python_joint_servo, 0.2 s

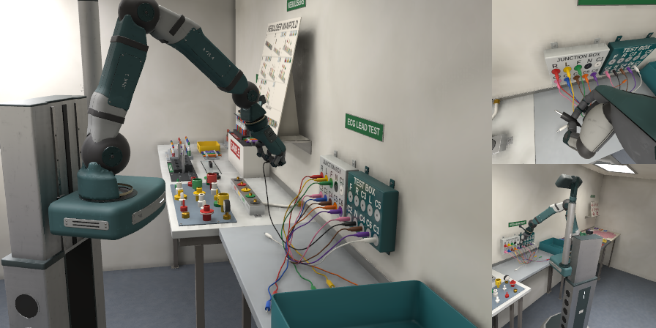R joints -43 10 120 25 72, 394 361 247, -27 53 -80, 86 -23 -45, 1, tips 17 35 106, 19 56 108, 7 45 63. Torso joints 673. Base. Camera 652 -1091 575, -21 95 -22, 98 22 0
arm.servo_j([-0.748, 0.182, 2.103, 0.431, 1.254])
arm.gripper.move(0.001)
arm.move_thumb(0.017, 0.035, 0.106)
arm.move_index(0.019, 0.056, 0.108)
arm.move_middle(0.007, 0.045, 0.063)
torso.move(0.673)
base.move(0.000, 0.000, 0.000)

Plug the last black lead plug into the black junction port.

arm.servo_j([-0.709, 0.192, 2.061, 0.500, 1.363])
arm.gripper.move(0.000)
arm.move_thumb(0.018, 0.037, 0.106)
arm.move_index(0.019, 0.053, 0.106)
arm.move_middle(0.007, 0.045, 0.065)
